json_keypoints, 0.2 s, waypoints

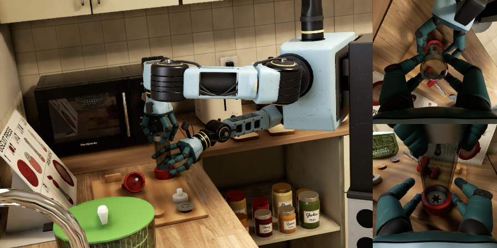R 486 150 53, 45 85 -26, 88 -47 1, 73, tips 19 -45 131, 19 44 131, -19 40 131, -19 -34 132. L 489 152 139, 1 0 -100, -99 13 -1, 32, tips 19 22 130, 19 -26 130, -19 -22 129, -19 20 129. Base. Camera -327 1441 589, 47 -84 -26, -88 -46 -10
{"right": {"points": [431.7, 47.3, 83.7, 444.8, 171.4, 52.4, 527.1, 127.9, 52.9], "thumb": [18.6, -44.9, 130.9], "index": [18.6, 44.4, 131.3], "middle": [-18.6, 40.3, 130.9], "ring": [-18.6, -34.5, 132.0]}, "left": {"points": [487.9, 152.2, 258.7, 463.0, 155.7, 138.5, 514.8, 149.1, 138.9], "thumb": [19.3, 22.5, 129.8], "index": [18.6, -26.0, 130.1], "middle": [-18.6, -21.9, 129.1], "ring": [-18.6, 19.9, 129.1]}, "base": [0.0, 0.0, 0.000]}

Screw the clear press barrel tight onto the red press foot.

{"right": {"points": [434.4, 46.8, 83.6, 445.5, 171.1, 52.0, 528.8, 128.5, 52.1], "thumb": [18.6, -45.1, 130.9], "index": [18.6, 44.8, 131.3], "middle": [-18.6, 20.3, 128.7], "ring": [-18.6, -20.0, 129.5]}, "left": {"points": [489.3, 152.4, 258.1, 471.3, 154.6, 137.9, 508.9, 150.5, 138.2], "thumb": [18.2, 7.5, 125.3], "index": [18.6, 0.0, 121.6], "middle": [-18.6, -1.5, 121.9], "ring": [-18.6, 0.3, 121.7]}, "base": [-0.2, -0.2, 0.000]}
